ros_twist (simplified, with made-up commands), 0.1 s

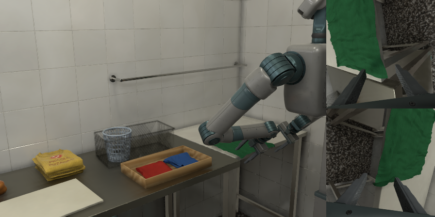R 459 -255 11, 68 4 -73, 73 5 69, 72. L 445 22 12, 66 4 -75, -75 -5 -66, 78. Base. Camera -767 1295 710, 83 -51 -24, -53 -85 -2

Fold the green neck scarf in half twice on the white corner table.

right_twist: {linear: {x: 0.073, y: 0.006, z: -0.018}, angular: {x: 0.00, y: 0.00, z: 0.00}}
right_gripper: {position: 0.072}
left_twist: {linear: {x: 0.074, y: 0.002, z: -0.017}, angular: {x: -0.02, y: -0.03, z: 0.02}}
left_gripper: {position: 0.078}
cmd_vel: {linear: {x: 0.000, y: 0.000}, angular: {z: 0.00}}
